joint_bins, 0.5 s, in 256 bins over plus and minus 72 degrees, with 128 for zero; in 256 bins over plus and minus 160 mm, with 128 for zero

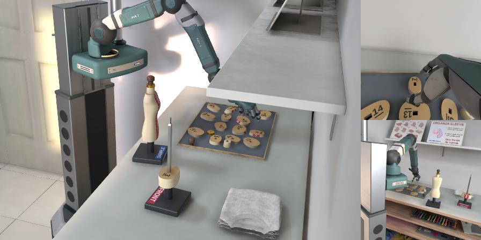R joints -28 58 95 -18 41, 628 336 86, 4 46 -89, 100 -6 1, 44, tips 15 7 124, 15 87 126, 6 43 74. Torso joints 730. Base. Camera 1542 -1178 861, -60 68 -42, 74 67 3

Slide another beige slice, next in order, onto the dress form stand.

111 138 108 138 128 117 128 128 128 128 128 128 128 128 128 128 128 128 128
